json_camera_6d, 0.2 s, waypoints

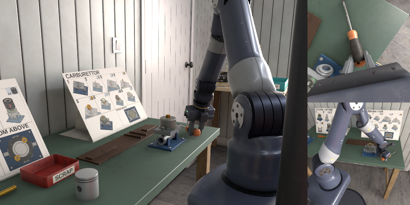R 174 123 1161, -11 87 49, 95 -6 31, 32. Base. Camera 382, 0 -98 -21
{"arm": {"position": [0.174, 0.123, 1.161], "rotation": [-0.294, -0.498, 0.816, 0.950, -0.058, 0.308], "gripper": 0.032}, "base": [0.000, 0.000, 0.000]}

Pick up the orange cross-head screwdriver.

{"arm": {"position": [0.173, 0.091, 1.156], "rotation": [-0.240, -0.355, 0.904, 0.969, -0.042, 0.242], "gripper": 0.000}, "base": [0.000, 0.000, 0.000]}
